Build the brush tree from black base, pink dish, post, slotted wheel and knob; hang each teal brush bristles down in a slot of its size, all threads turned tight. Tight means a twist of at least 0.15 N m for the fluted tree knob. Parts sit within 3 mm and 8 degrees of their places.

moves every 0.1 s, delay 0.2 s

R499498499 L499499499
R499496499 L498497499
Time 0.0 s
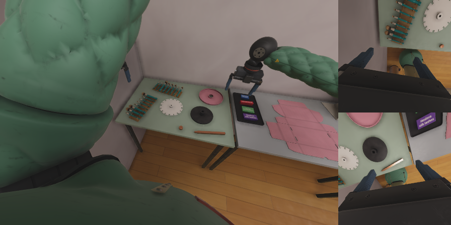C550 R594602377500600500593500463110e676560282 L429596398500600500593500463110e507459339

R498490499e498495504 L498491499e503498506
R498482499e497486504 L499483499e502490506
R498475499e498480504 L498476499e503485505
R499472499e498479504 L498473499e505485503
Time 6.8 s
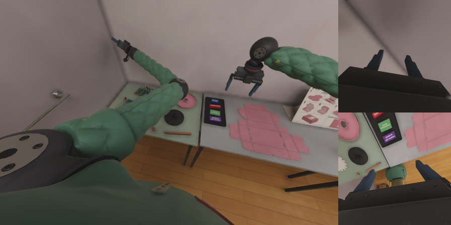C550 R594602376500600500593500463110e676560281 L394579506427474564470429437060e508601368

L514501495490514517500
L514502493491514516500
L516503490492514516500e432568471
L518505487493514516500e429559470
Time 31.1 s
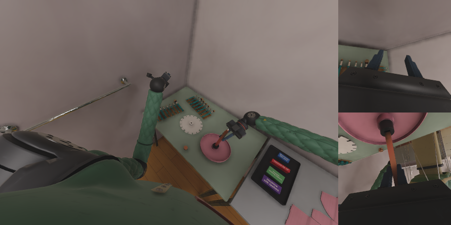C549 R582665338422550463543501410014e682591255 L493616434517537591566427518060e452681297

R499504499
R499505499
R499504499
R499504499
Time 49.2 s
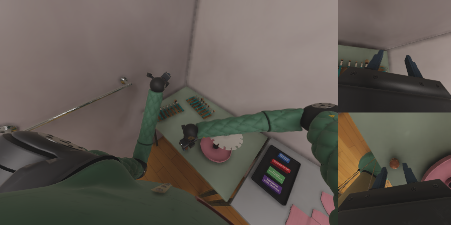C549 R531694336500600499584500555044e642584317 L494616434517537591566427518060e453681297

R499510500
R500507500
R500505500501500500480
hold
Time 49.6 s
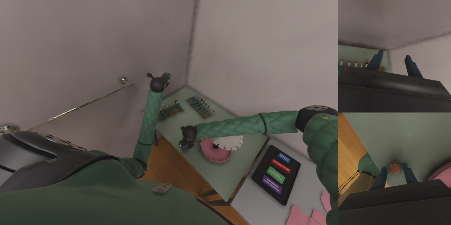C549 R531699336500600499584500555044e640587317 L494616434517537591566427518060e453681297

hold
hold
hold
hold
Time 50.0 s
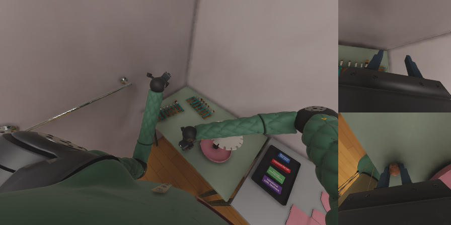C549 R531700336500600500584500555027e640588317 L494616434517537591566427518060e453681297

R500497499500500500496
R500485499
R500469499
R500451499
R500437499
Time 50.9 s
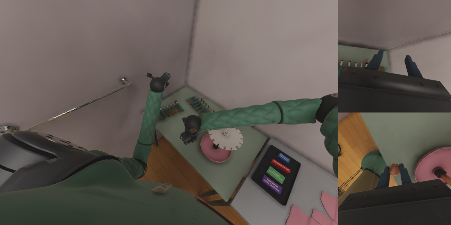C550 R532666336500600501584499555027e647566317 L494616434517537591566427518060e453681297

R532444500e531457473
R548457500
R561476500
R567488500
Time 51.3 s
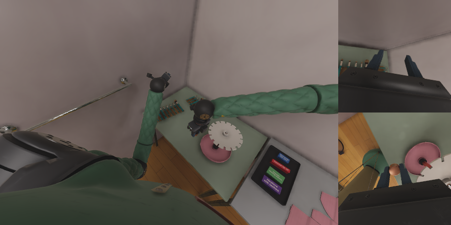C550 R545643337500600500583500555027e660549306 L494617434517537591566427518060e453681297

R570496500e542493439
R565499500500500500500e533495444
R552499501e525495455
R535499500e514499471 Le501498502
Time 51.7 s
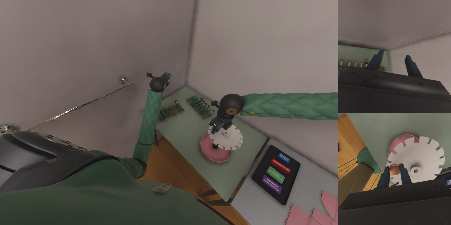C549 R576640338499600500583501555027e677544281 L494616434517537591566427517060e452681298

R517498501
R506500500
R501498501
hold
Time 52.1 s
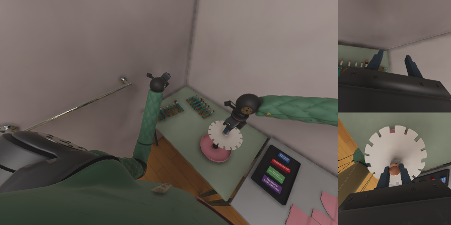C549 R583640338500600500583500555027e681543272 L493616434517537591566427518060e452681298

R499498499
hold
hold
hold
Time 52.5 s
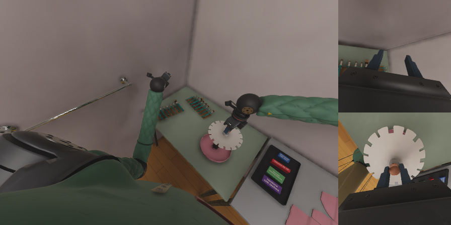C549 R583640338500600500583500555027e682543272 L494616434517537591566427518060e452681297

hold
hold
R498499500
R497499500
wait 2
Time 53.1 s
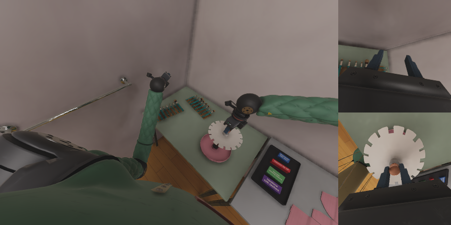C549 R583640338500600500583500555027e681544272 L494616434517537591566427518060e452681297

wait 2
R499500498
R499502498
R499503498
R498504499
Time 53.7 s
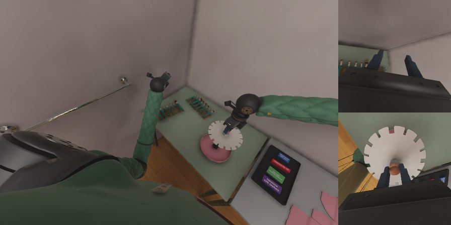C549 R583641338500600500583500555027e682544272 L494616434517537591566427518060e452681297

R498504499
R498503499
R499499499
hold
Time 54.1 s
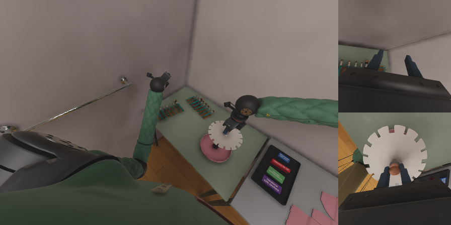C549 R583642338500600500583500555027e682545272 L494616434517537591566427518060e452681297

hold
hold
hold
hold
R498498499
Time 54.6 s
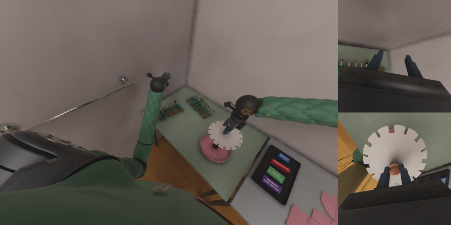C549 R583642338500600500583500555027e682545272 L494616434517537591566427518060e452681297

R499495499
R499493499
R499493499
hold
hold
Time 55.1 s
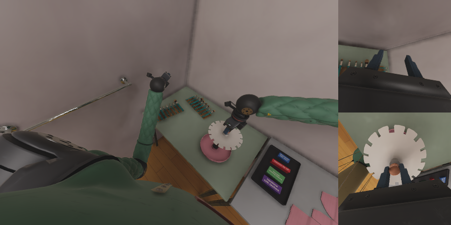C549 R583640338500600500583500555027e682544272 L494616434517537591566427518060e452681297

hold
R498499500
R499500501
R499502501
R499503500
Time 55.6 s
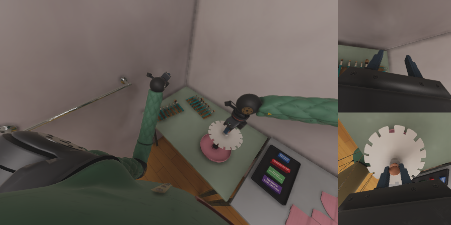C549 R583640338500600500583500555027e682544272 L494616434517537591566427518060e452681297

R498504499
R498504499
R499503499
R499501500
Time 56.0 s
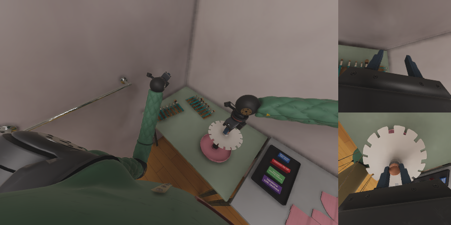C549 R583642338500600500583500555027e681545272 L494616434517537591566427518060e452681297

hold
hold
hold
R498498499501514501500
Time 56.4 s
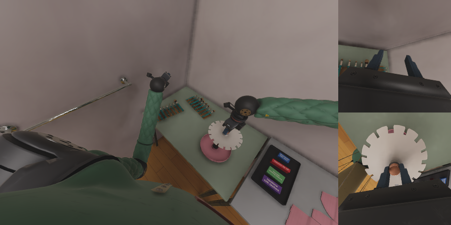C549 R583643338500600500583500555027e681546273 L494616434517537591566427518060e452681297

R498498499501529501500
R499498499500542501500e500508499
R499498500500550501500
R498498500500554501500e501510499
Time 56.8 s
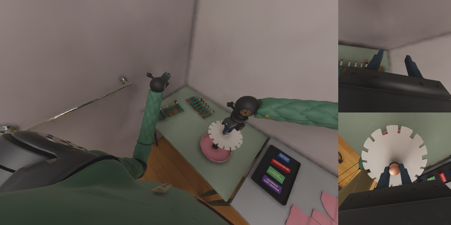C549 R583643338500600500599500512027e682548272 L494616434517537591566427518060e452681297

R498498499500556501500
R498499499500554501500e501510498
R498499499500555501500
R498498500500555501500
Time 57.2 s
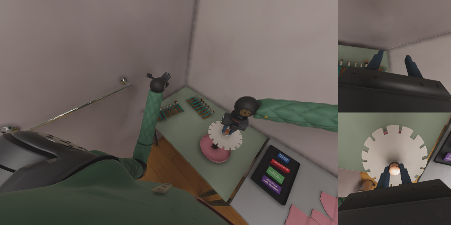C549 R583643338500600500577500436027e682551271 L494616434517537591566427518060e452681297

R499498500500555501500e499510499
R498499499500555501500
R498498499501555500500e500509499
R498498499501547500500
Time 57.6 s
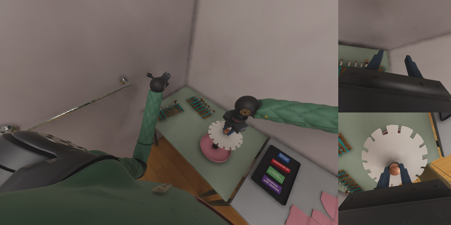C549 R583644338499600500517500401027e683556269 L494617434517537591566427517060e452681297

R499498500500532501500
R499498500500522501500
R498498499500519500500
R498498499501519500500e498502502
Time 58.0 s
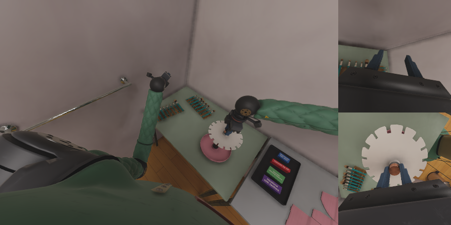C549 R583643338499600500464500407027e683558268 L494616434517537591566427518060e452681297

R498498499501518500500
R498498500500523500500
R499499500500537500500
R499498500500550501500e500510498
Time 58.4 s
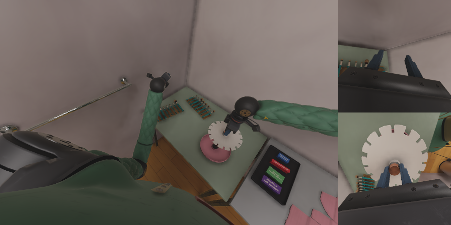C549 R583644338500600501438500422027e683560268 L494617434517537591566427518060e452681297

R499498499500554501500
R498499499500554500500e499510500
R498499499500555500500
R498499499500553500500e499510500
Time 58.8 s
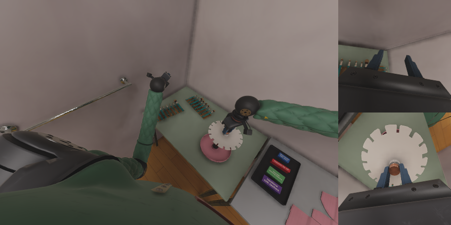C549 R583643338500600501401500486027e683563267 L494616434517537591566427518060e452681297

R499498499500540501500
R499498499500526501500
R498499499500520501500
R498499499500518500500
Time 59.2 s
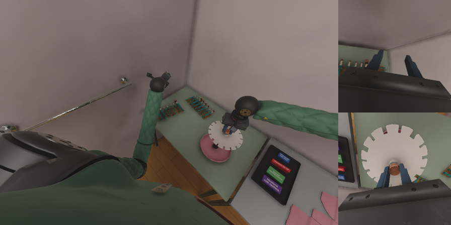C549 R583643338500600501412499548027e684566265 L494616434517537591566427518060e452681297

R498498500500518500500e499502502
R498498500500519501500
R498498500500530501500
R498499499500544501500e498509500
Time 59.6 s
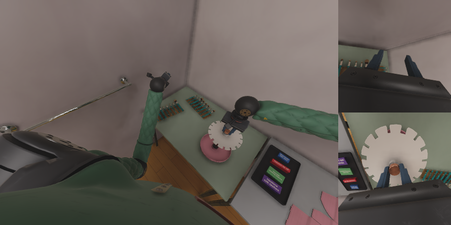C549 R583643338500600501430499572027e683568265 L494616434517537591566427518060e452681297

R498499499500546501500
R498498499500539501500
R498498499500526501500
R498498500500511500500
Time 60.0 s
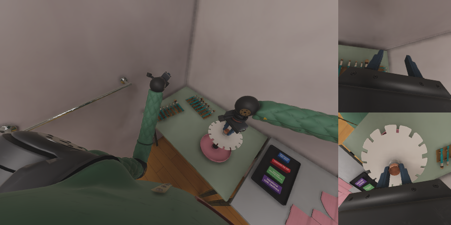C549 R583643338500600501484499599027e683571264 L494616434517537591566427518060e452681297

hold
hold
R499498499500485501510e500495501
R499499499500469500508
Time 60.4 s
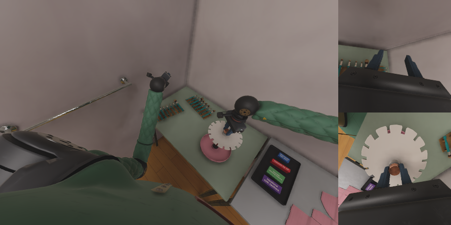C549 R583643339500600500489500599027e683572265 L494616434517537591566427518060e452681297

R499499499501456500500
R498498499500448500500e500492504
R499498499500445499500
R499499500500444499500e499491506
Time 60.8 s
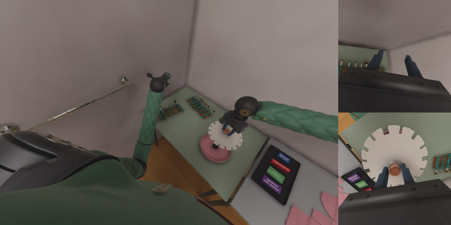C549 R583643338500600500427499568035e683569265 L494616434517537591566427518060e452681297

R499499500500443500500
R498498499500443500500e500490504
R499498499501443500500
R499498499501442500500e499489504
